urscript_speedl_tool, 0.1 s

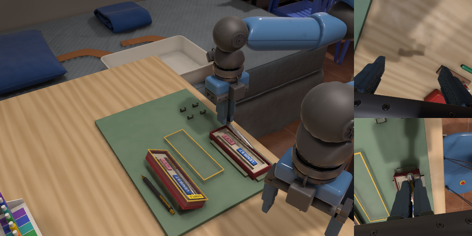R 108 522 660, 1 100 -1, 86 0 51, 10. L 187 476 326, 0 100 0, 77 0 -64, 94. Camera 597, -2 62 78, 100 3 0

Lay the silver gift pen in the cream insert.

speedl(in_tool([-0.071, 0.012, 0.030, 0.00, 0.00, 0.00]), a=5) # right
rq_move(236) # right
speedl(in_tool([0.000, 0.001, 0.000, 0.00, 0.00, 0.00]), a=5) # left
rq_move(0) # left
